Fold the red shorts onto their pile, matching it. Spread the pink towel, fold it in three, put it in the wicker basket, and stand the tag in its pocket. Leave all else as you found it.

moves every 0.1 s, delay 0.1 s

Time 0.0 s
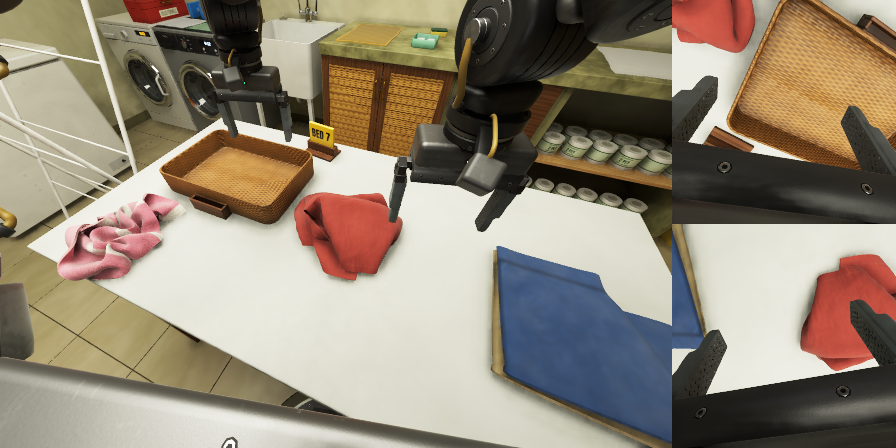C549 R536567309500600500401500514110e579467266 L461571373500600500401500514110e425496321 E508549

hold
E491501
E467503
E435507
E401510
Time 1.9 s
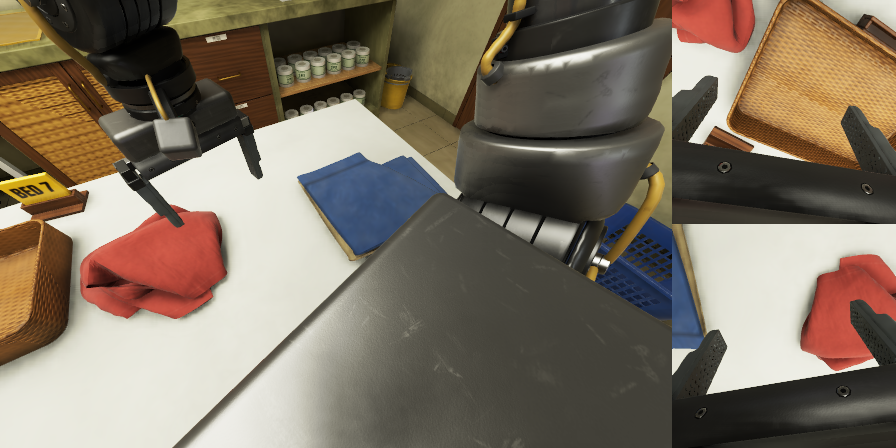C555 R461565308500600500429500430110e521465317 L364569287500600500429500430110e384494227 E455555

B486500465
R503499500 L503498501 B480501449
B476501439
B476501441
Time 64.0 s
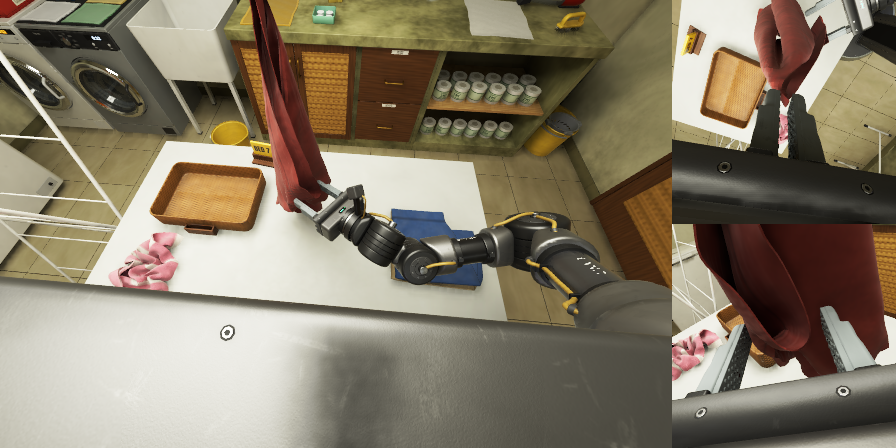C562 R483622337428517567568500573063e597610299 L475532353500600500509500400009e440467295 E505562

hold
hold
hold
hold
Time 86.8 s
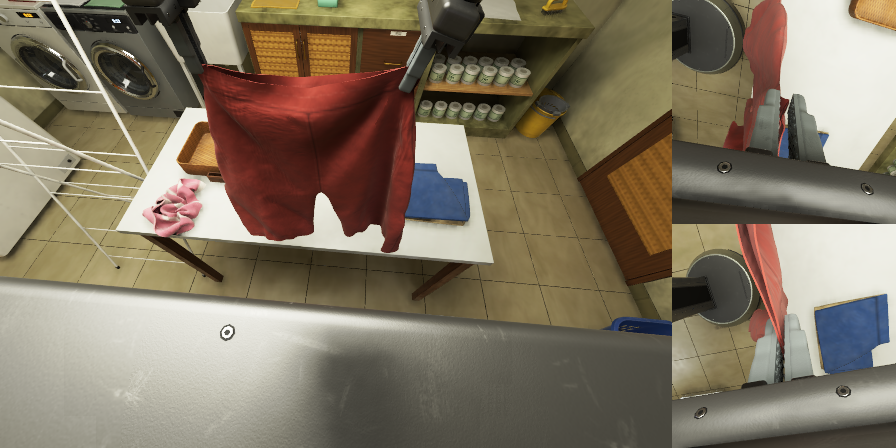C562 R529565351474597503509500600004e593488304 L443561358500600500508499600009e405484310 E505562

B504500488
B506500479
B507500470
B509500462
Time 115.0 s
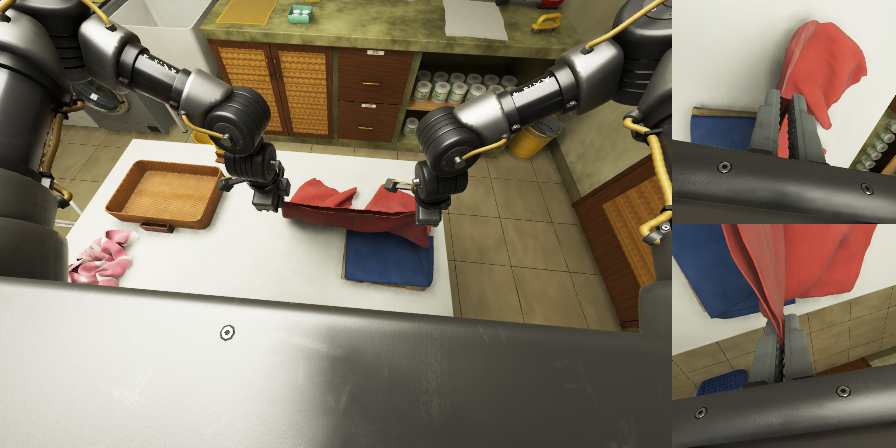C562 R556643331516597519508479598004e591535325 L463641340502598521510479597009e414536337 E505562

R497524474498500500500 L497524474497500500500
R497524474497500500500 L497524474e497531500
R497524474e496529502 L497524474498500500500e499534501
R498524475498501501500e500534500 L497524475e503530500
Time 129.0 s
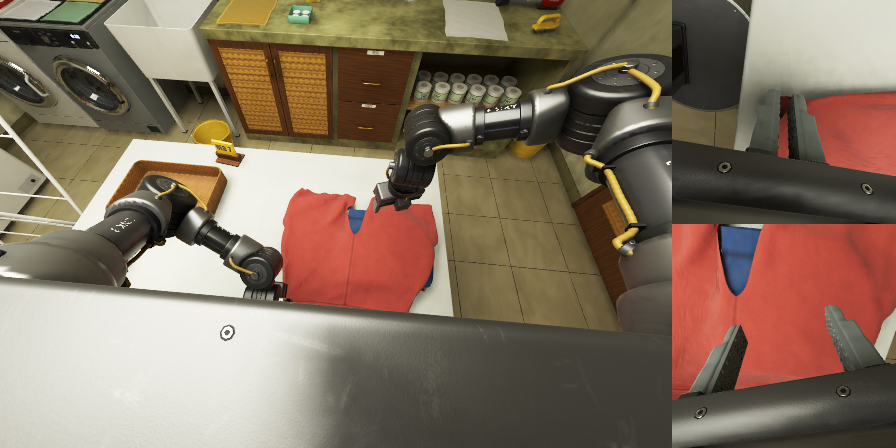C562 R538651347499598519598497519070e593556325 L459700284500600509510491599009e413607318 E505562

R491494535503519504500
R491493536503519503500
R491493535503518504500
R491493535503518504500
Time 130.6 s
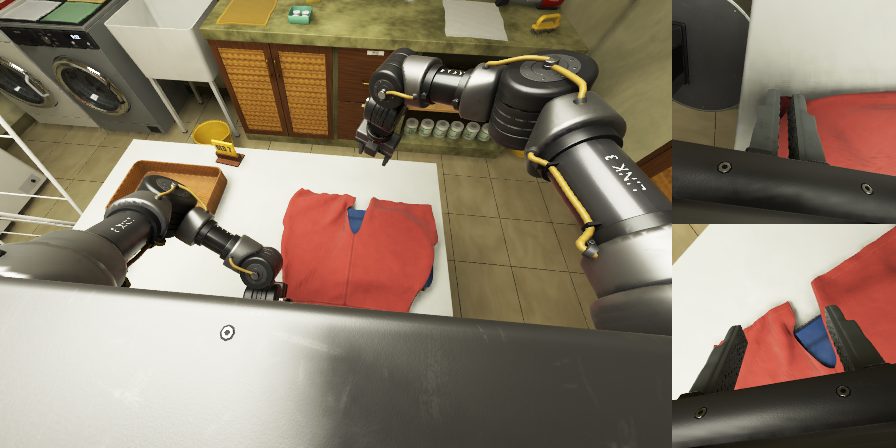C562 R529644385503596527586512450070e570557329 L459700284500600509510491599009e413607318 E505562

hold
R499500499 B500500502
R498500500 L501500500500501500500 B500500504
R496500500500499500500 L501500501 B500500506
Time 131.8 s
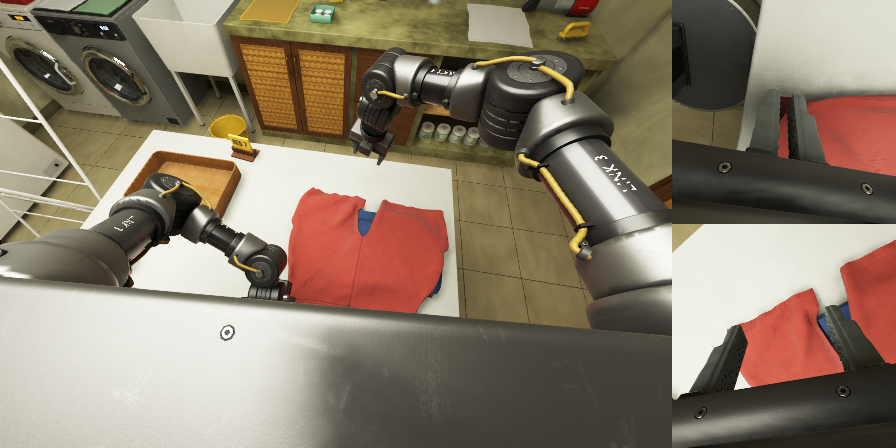C562 R525645386502596527587512452070e567557328 L462700286501600509515491599009e416606319 E505562

R496500501501499500500 L508500505500504500500 B500500521
R497500500 L509500505500504500500 B500500521
R497500500500499500500 L510500505500505500500 B500500522
R497499500 L510499505500505500500 B500500523
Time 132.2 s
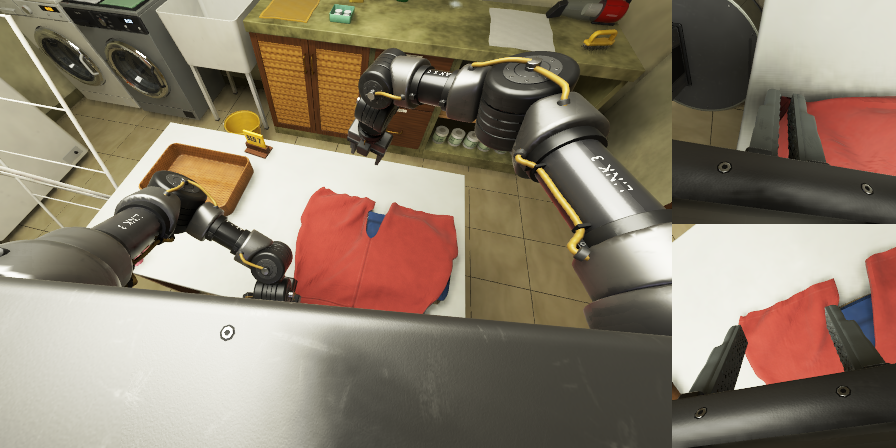C562 R523645386501596528588512454070e566557328 L465700288502600509520491598009e419606320 E505562

R497500500 L510500504500505500500 B500500524
L511500505499505500500 B500500524
R498500500 L511500505500505501500 B500500524
L512499505500505501500e515498505 B500500524
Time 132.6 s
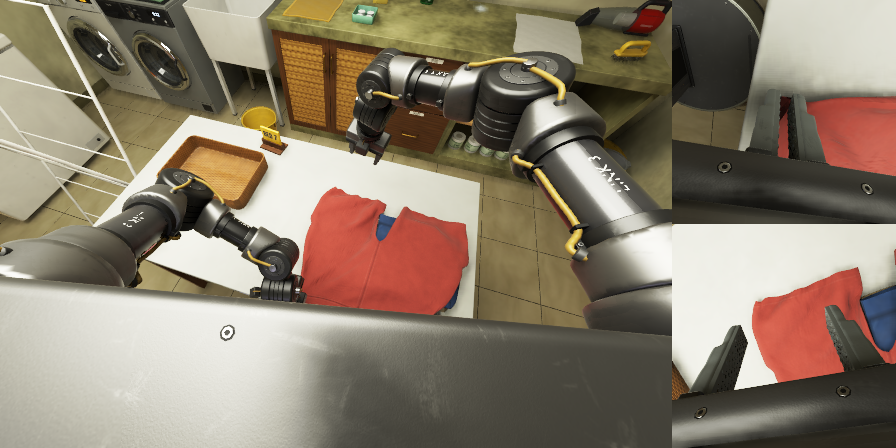C562 R523645386501596528588512454070e565557328 L470700290502600508527492596009e423605321 E505562

L513499504500505500500e515497505 B500500525
L512500505500505500500 B500500524
L512500505500505500500 B500500523
R501499499 L512500504500505500500 B500500522
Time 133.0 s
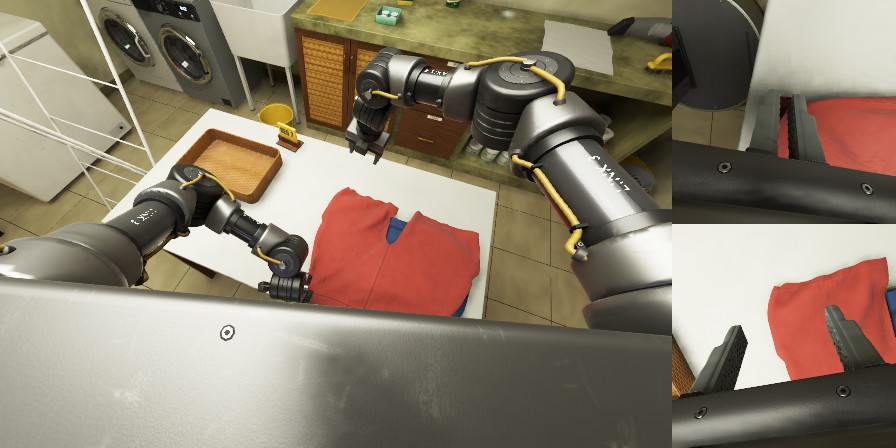C562 R522644386501596528588512454070e564557328 L474700292502600508533491594009e428604323 E505562

L512500503500505500500 B500500522
R502500500 L512500503500505500500 B500500521
R502500500 L512500503500505500500 B500500520
R503500499 L512499503500504500500 B500500519
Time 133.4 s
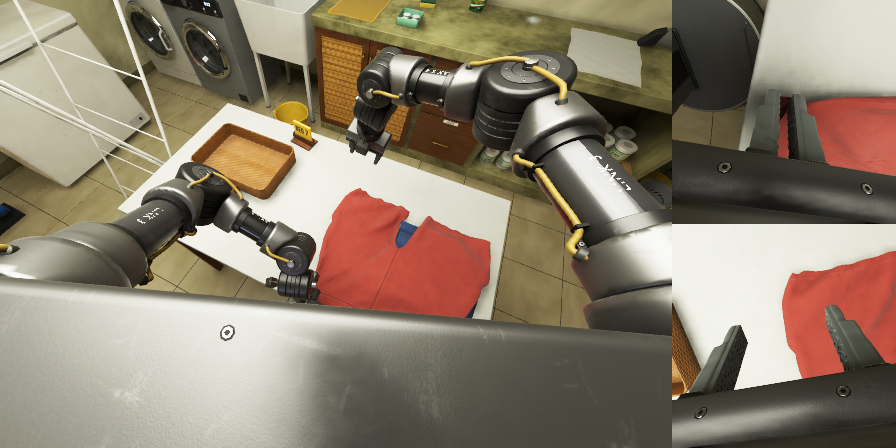C562 R523644386501596528588512454070e565557328 L479700293503600508540491591009e432604324 E505562

R503500499 L510499503500504500500 B500500518
R504500499500501500500 L510500503500504500500 B500500516
R505500499 L510500502500504500500 B500500514
R505500499500501500500 L509500502500504500500 B500500512
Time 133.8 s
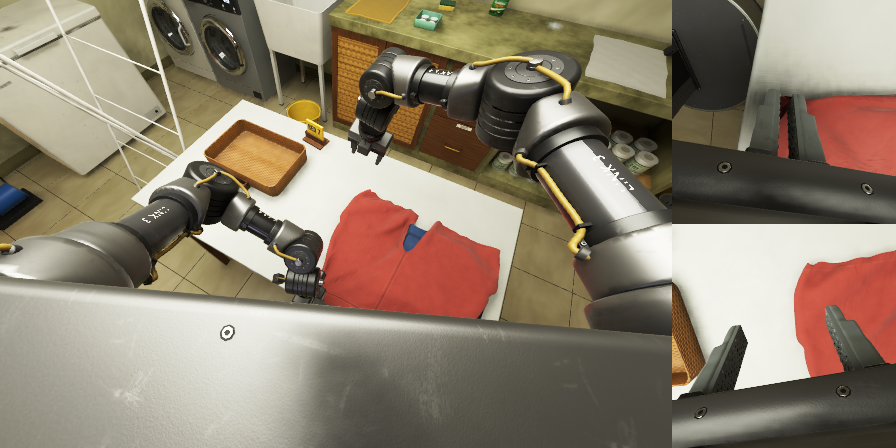C562 R524644386502596528588512453070e566557328 L484700294504600508545491589009e436603324 E505562

R505500499500501500500 L508500502500503500500 B500500511
R505500499 L507500501500503500500 B500500509
R505500499500501500500 L506499500 B500500507
R505499499 L505499500500502500500 B500500505
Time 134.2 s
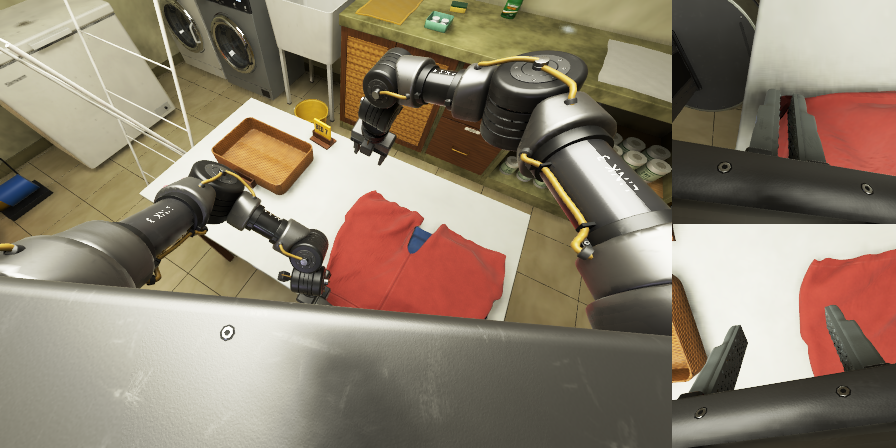C562 R526644386502596528587512452070e568557328 L487700295504600508549491587009e438603324 E505562

R506499499500501500500 L504500501
R506500499500501500500 L503501501500502500500
R506500499 L503501500
R504500499500501500500 L502500500
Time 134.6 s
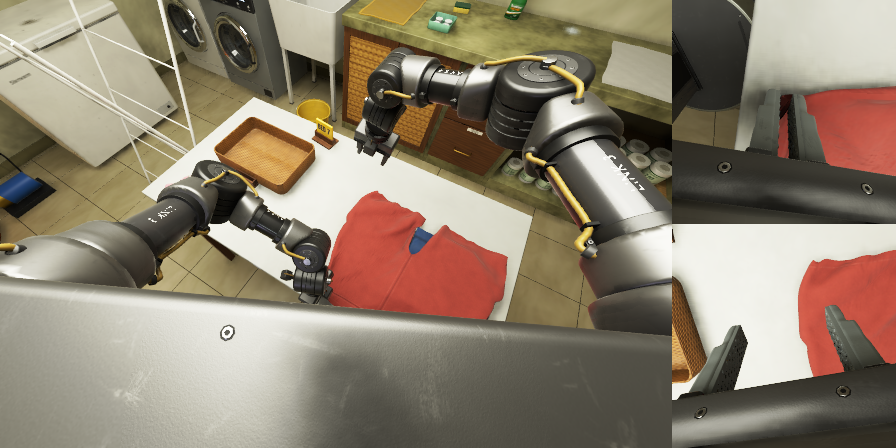C562 R528644385502596528586512451070e569557329 L488700295504600508551491586009e439603324 E505562

hold
hold
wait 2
R500502500
R500504500e500504500 L500499500e501502502
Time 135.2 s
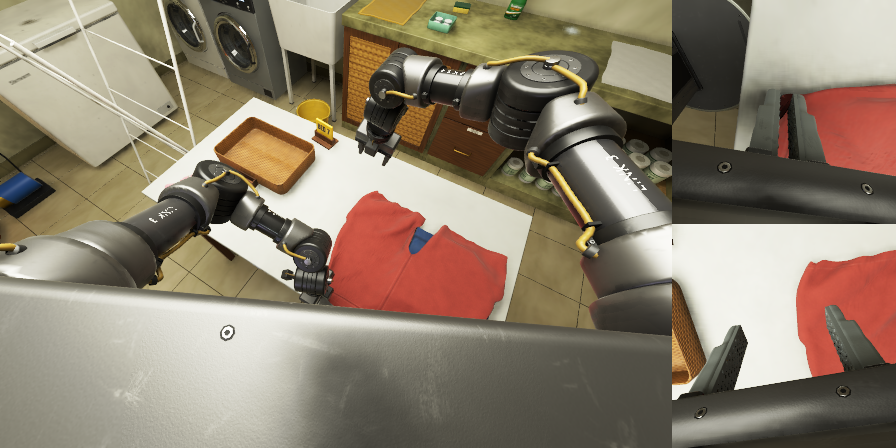C562 R529644385503596528586512450070e570557329 L489700295504600508551491586009e440603324 E505562

R500507500e500507500 Le501503503
R500509500e501510500 Le502505504
R500512500e501512500 Le502506504
R500515499e500515500 Le503507505
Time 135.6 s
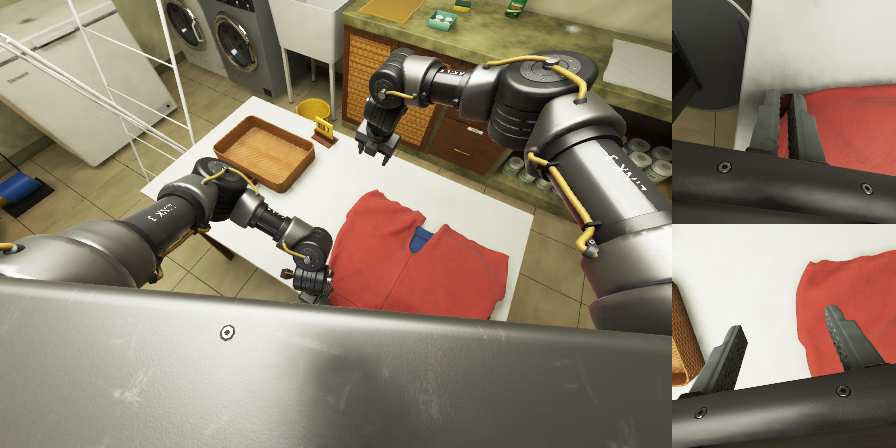C562 R529644385503596528586512451070e570557329 L488697295504600508551491586009e440602325 E505562

R500517500e500517500 Le504507506
R500518500e500519500 Le505508507
R500520500e500521500 Le505508507
R500521500e500521500 Le506508507
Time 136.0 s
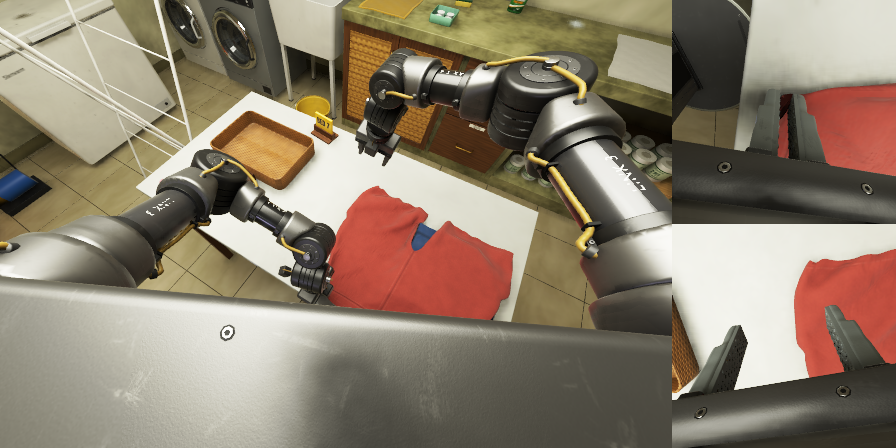C562 R529645385503596528586512450070e570557329 L488691295504600508551491586009e441598327 E505562

R500523500e500522500 Le507508507
R500524500e500524500 Le507508508
R500524500e500524500 Le508507508
R500524500e500524500 Le508506508
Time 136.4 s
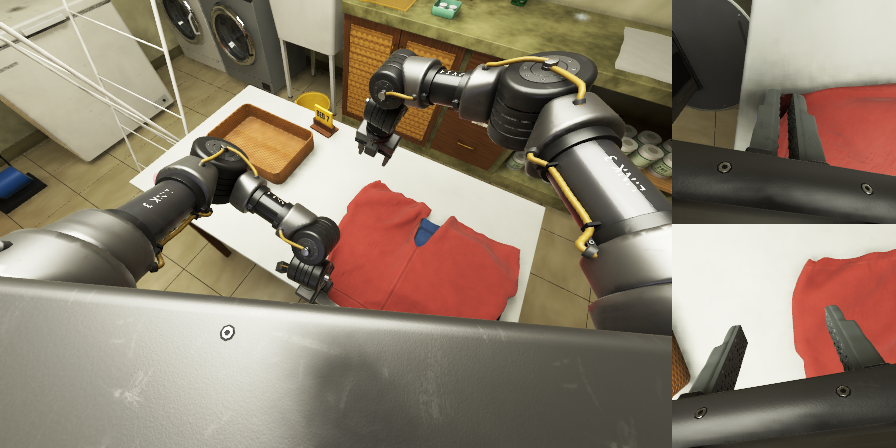C562 R529645385502596528586512450070e570557329 L488682295504600508551491586009e444593330 E505562

R500523500e500523500 Le509506507
R500522499e501523500 Le508506507
R500522499e501523500 Le508506507
R500521500e501522500 Le508505506
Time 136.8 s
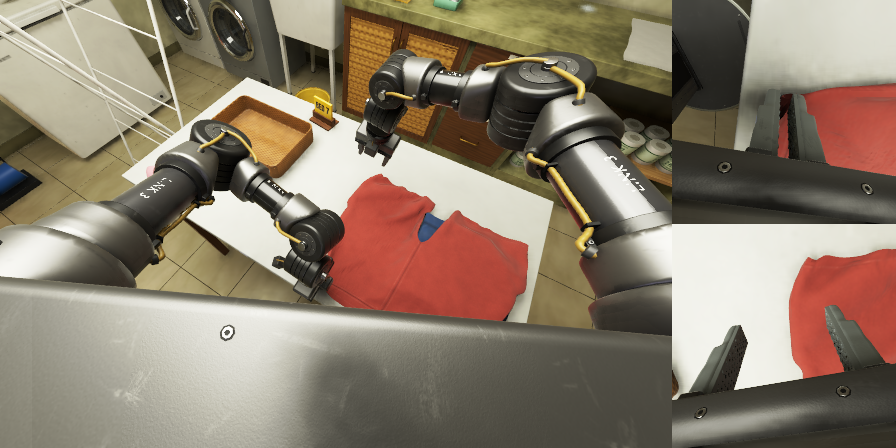C562 R529645385503596528586512450070e570559329 L488674295504600508551491586009e447587333 E505562

R500519500e500520500 Le508504505
R500516500e500517500 Le507503504
R500514500e500515500 Le505502503
R500512500e500513500 Le504502503
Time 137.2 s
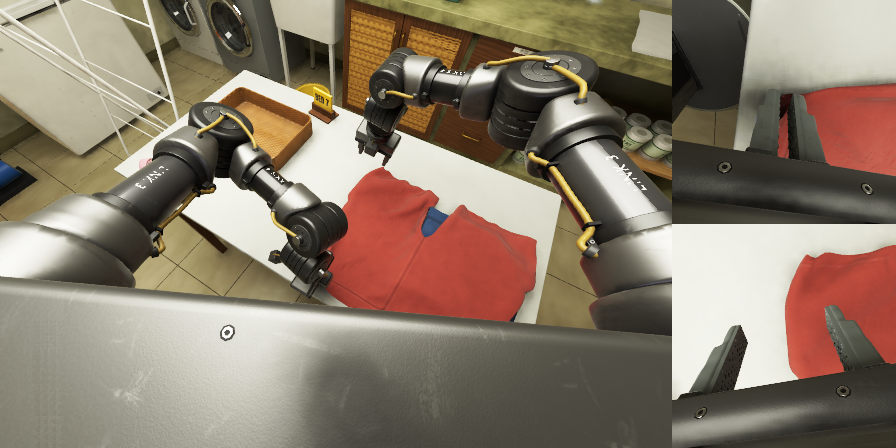C562 R529644385503596527586512450070e570557329 L488664295504600508551491586009e449579335 E505562

R500511500 L500501500
R500508500e500507500 Le503502501
R500504500 L500501500
hold
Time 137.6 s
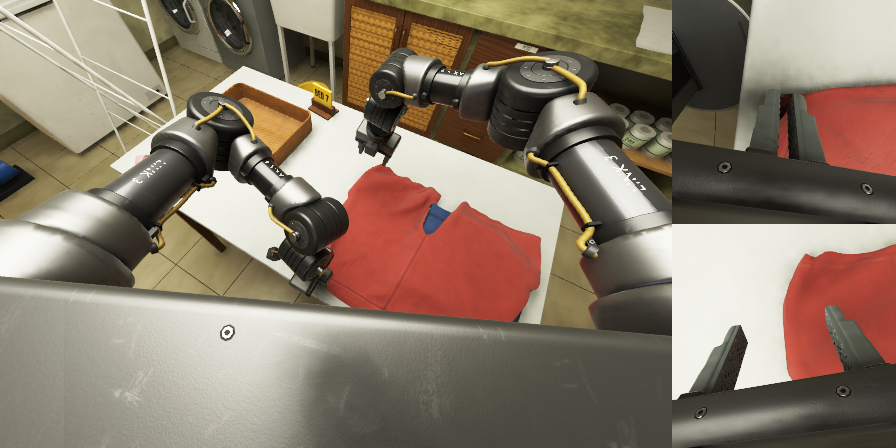C562 R529644385503596528586512450070e570557329 L488660295504600508551491586009e451576336 E505562

hold
hold
hold
R500509500497498500500 L500500500
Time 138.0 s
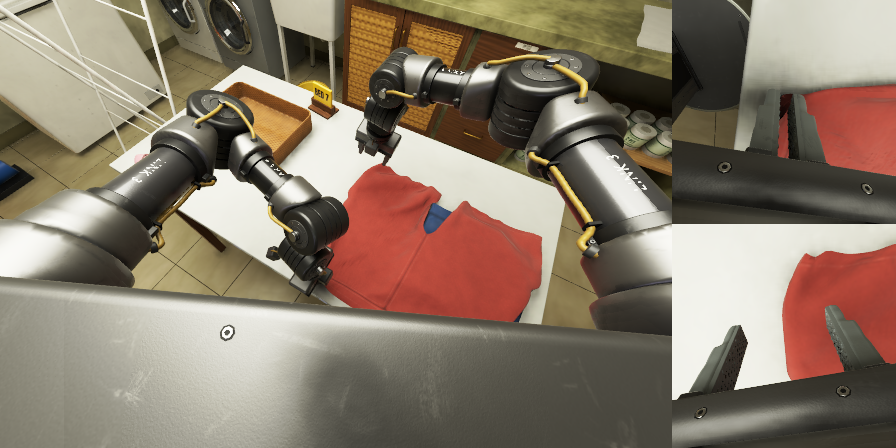C562 R529644385503596528586512450070e570557329 L488660295504600508551491586009e451575336 E505562

R501518500493497500500
R501523500491496500500
R502523500490496499500
R501523500490496499500
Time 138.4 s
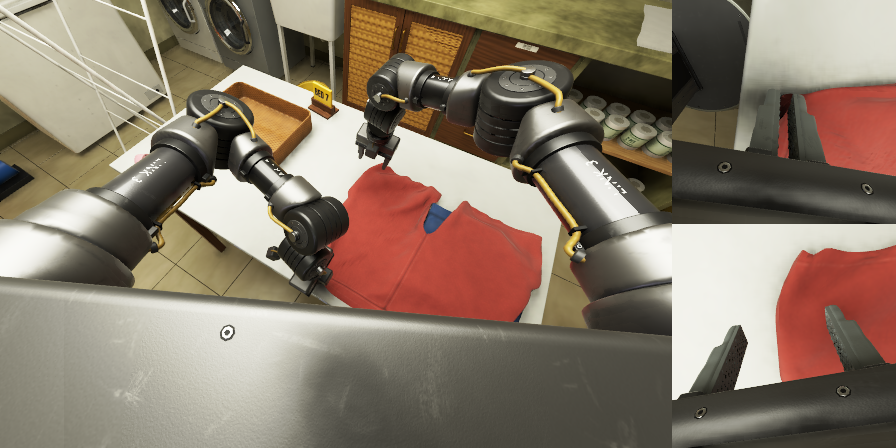C562 R530651385502598519588508453070e566560328 L488660295504600508551491586009e451575336 E505562

R501521500491496500500
R500516500495497500500
R501511500498499500500
R501510500
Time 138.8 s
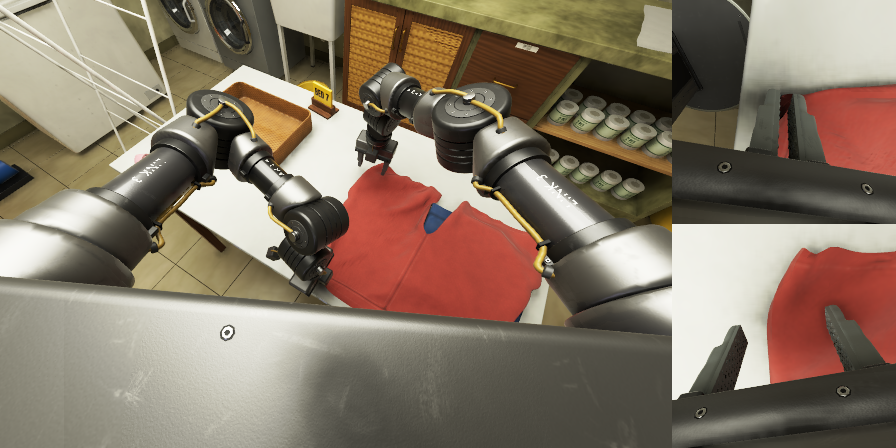C562 R530658385501600509590503457070e551567326 L489660295504600508551491586009e451575336 E505562

R501509500
R500510500499500499500
R500509500
R499508500
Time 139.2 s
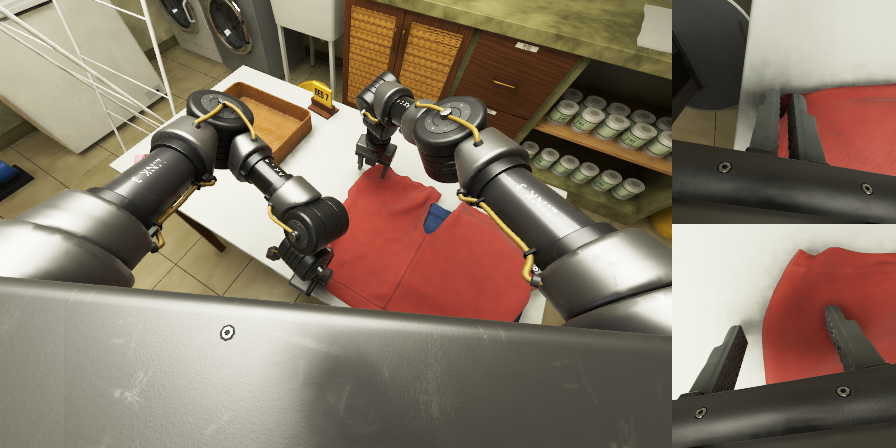C562 R530662385502600507590502457070e545571324 L488660295504600508551491586009e450575336 E505562

R500508500
R501506500499500500500
R500503500
hold
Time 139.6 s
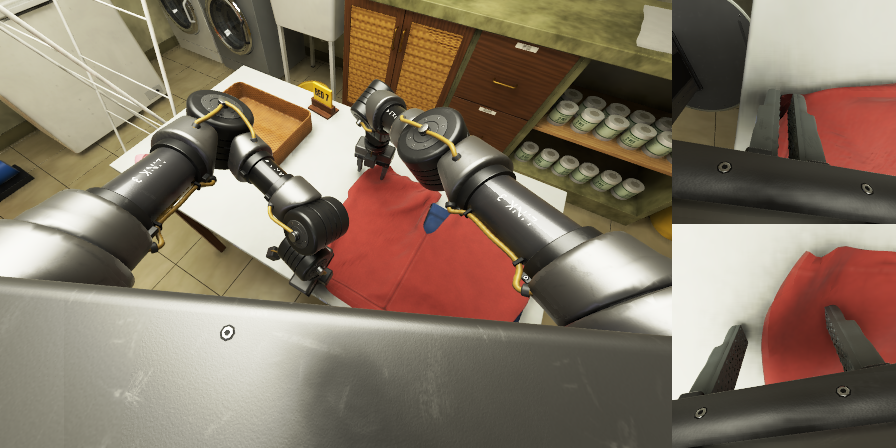C562 R530664386503600507590501457070e541574323 L488660296504600508551491586009e451575336 E505562

hold
hold
R500503500500500501492
hold
hold
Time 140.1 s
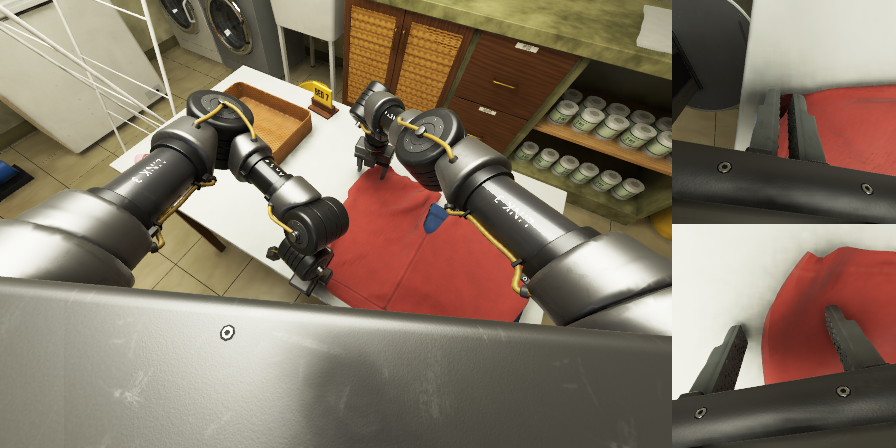C562 R530664385503600507590500457070e540574322 L488660296504600508551491586009e451575336 E505562

hold
R499503501500500501492
hold
hold
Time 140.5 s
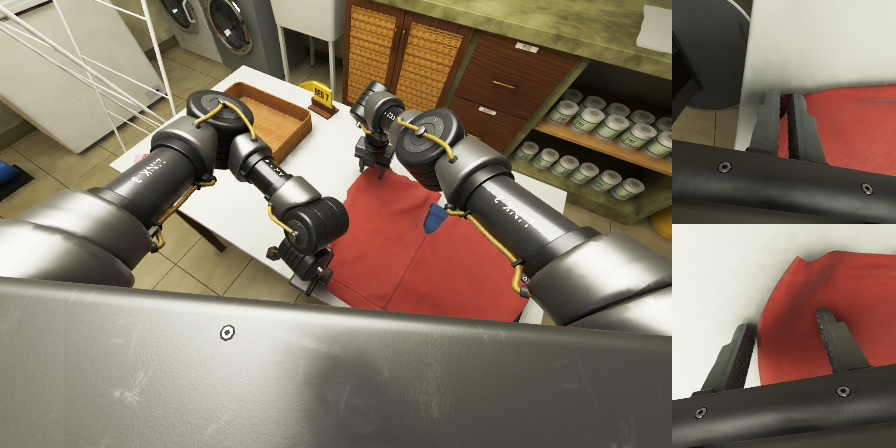C562 R530664385503600506590500456057e540574322 L488660296504600508551491586009e451575336 E505562

hold
R500503500501500501492
hold
hold
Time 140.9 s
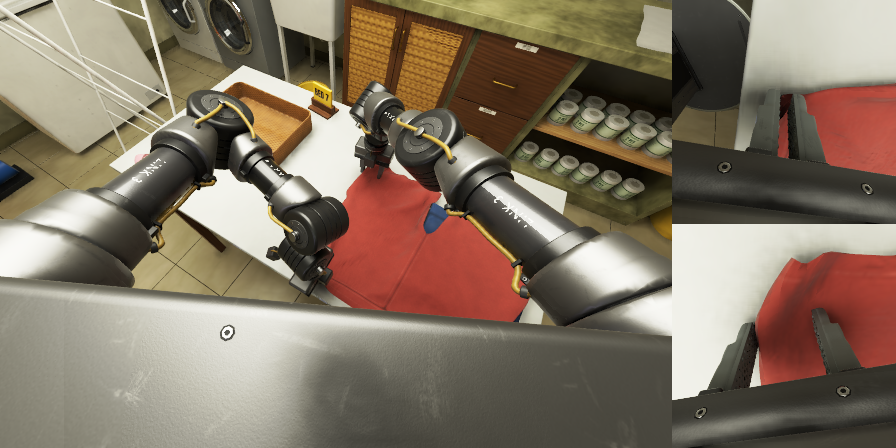C562 R530664385503600507590500457047e540574322 L488660296504600508551491586009e451575336 E505562

hold
hold
R499503500500500501492
hold
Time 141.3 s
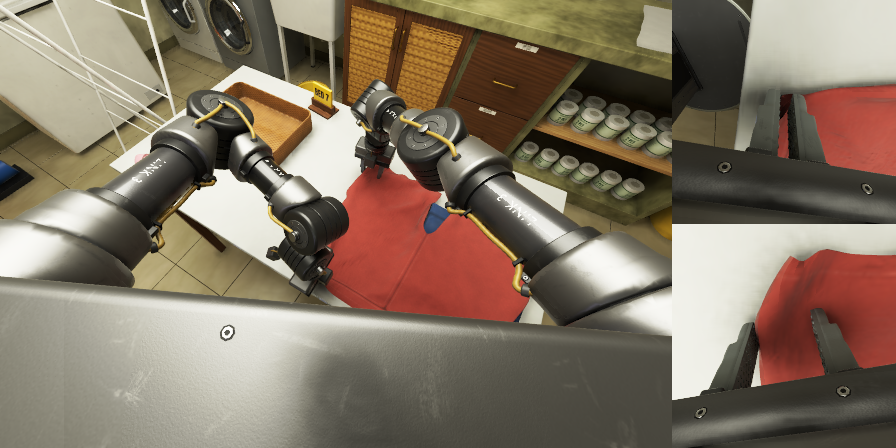C562 R530664385503600507590501456041e541574323 L488660296504600508551491586009e451575336 E505562

hold
hold
R499503501500500501492
hold
hold
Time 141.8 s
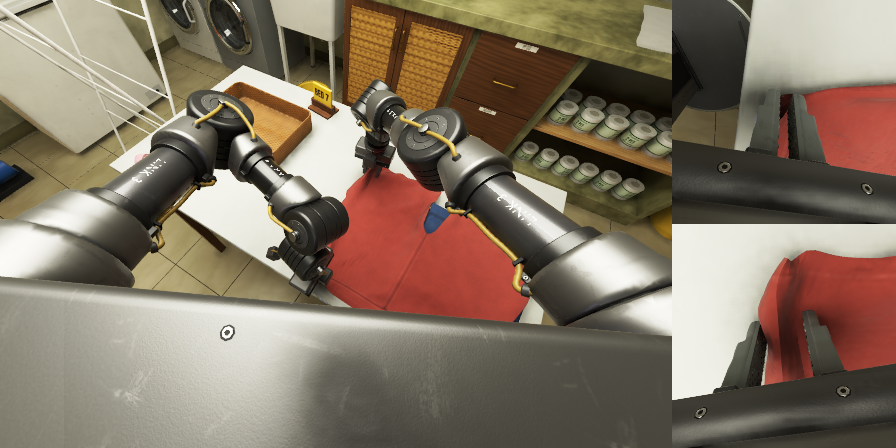C562 R530664385503600507590501456032e541574323 L488660296504600508551491586009e451575336 E505562

hold
R499503500500500500492
hold
hold
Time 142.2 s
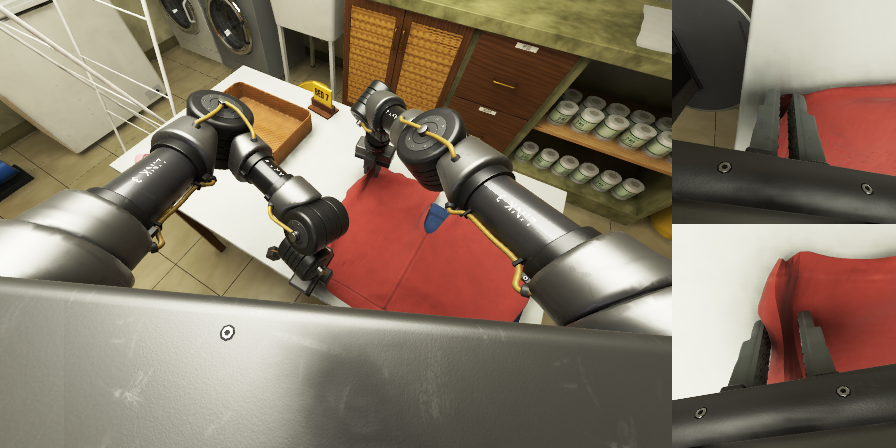C562 R530664385503600507590501456024e541574322 L488660296504600508551491586009e451575336 E505562

hold
R499503500500500501492
hold
hold
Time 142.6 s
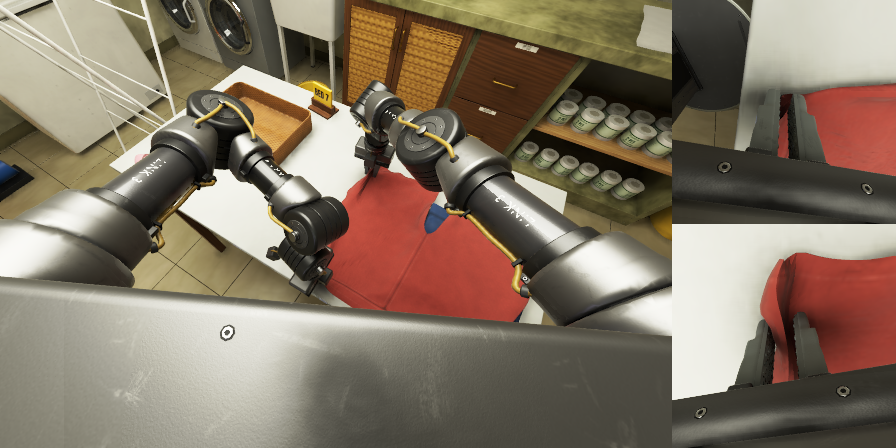C562 R530664385503600507590500456017e540574322 L488660296504600508551491586009e451575336 E505562

R500503500500500501497
R500503500500500501492
hold
hold
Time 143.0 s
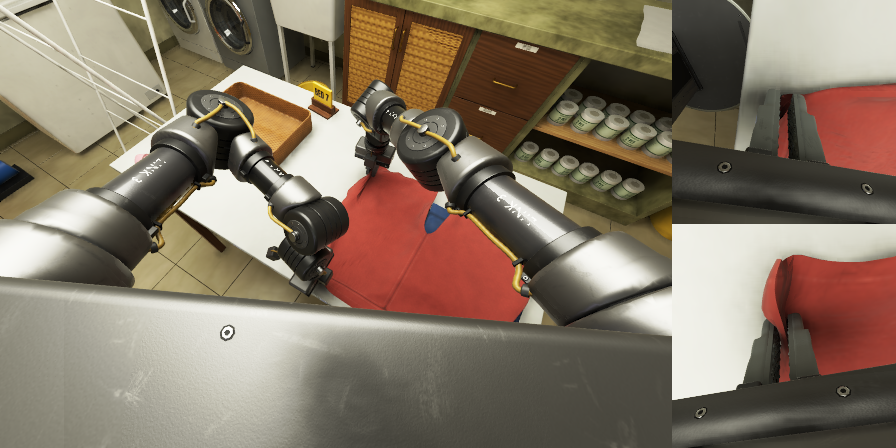C562 R530664385502600507590501456009e541574323 L488660296504600508551491586009e451575336 E505562

R499503501500500500495
hold
hold
hold
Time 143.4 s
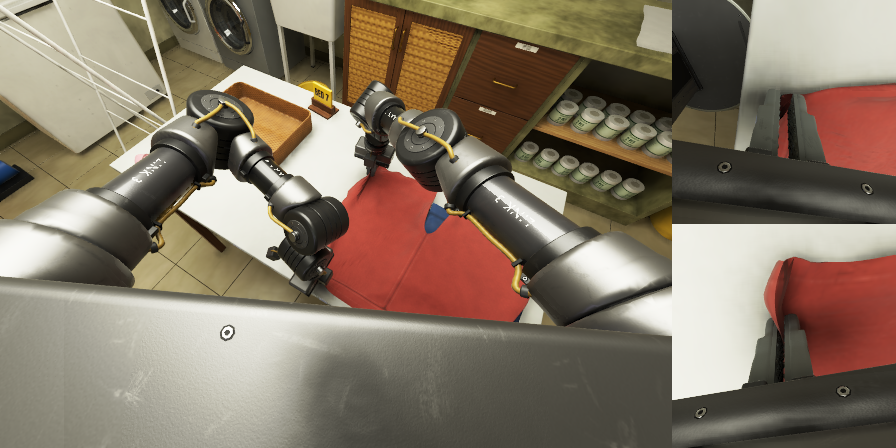C562 R530664386503600507590501456004e540574322 L488660296504600508551491586009e451575336 E505562

hold
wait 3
R504493498500499500500e521485509 L503491499500499500500e511484503
R506482497501498499500e538472516 L506482498500498500500e521469505
R507472498502498499500 L508476497500497500500e525459504
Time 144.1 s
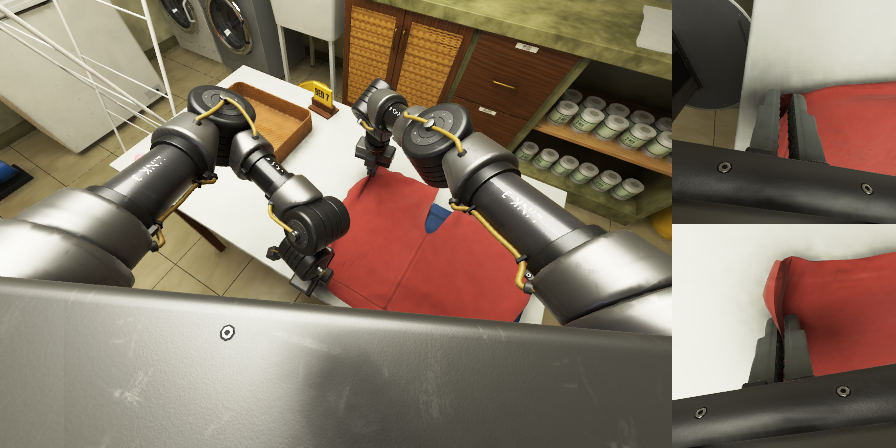C562 R531663385503600507590500457004e543573323 L490658295505600508550491586009e453574336 E505562

R507469497502498498500 L509476496499497500500e523458501
R506469497502498498500 L508476495499497500500e521459500
R505470497502498498500 L506476496499497500500e520458497
R505472497502498498500 L506476497500497500500
